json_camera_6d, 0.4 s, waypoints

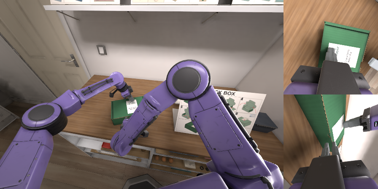R -48 148 586, 15 -24 96, -12 -97 -22, 12. L -72 38 697, 36 61 71, 23 68 -70, 0. Base. Head -12 44. Camera 607, 0 -72 -69
{"right": {"position": [-0.048, 0.148, 0.586], "rotation": [-0.981, 0.082, 0.176, -0.120, -0.969, -0.218], "gripper": 0.012}, "left": {"position": [-0.072, 0.038, 0.697], "rotation": [0.904, -0.415, -0.108, 0.227, 0.677, -0.700], "gripper": 0.000}, "base": [0.000, 0.000, 0.000], "head": [-0.210, 0.767]}

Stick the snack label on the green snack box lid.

{"right": {"position": [-0.050, 0.165, 0.615], "rotation": [-0.981, 0.082, 0.174, -0.120, -0.969, -0.218], "gripper": 0.000}, "left": {"position": [-0.067, 0.054, 0.684], "rotation": [0.903, -0.416, -0.106, 0.227, 0.672, -0.705], "gripper": 0.000}, "base": [0.000, 0.000, 0.000], "head": [-0.210, 0.767]}
